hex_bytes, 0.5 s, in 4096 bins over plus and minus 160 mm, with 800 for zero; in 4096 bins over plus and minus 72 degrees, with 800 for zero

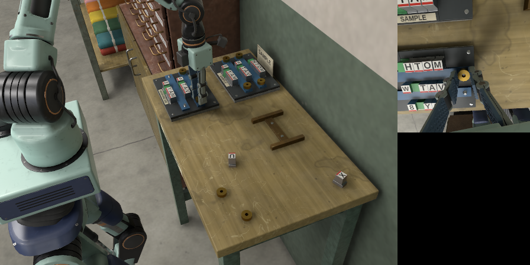R -64 710 936, -1 100 0, 51 1 -86, 24. Base. Camera 1622, -6 68 73, 100 9 0

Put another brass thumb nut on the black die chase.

7F67E880280980D5B6BE2800800800
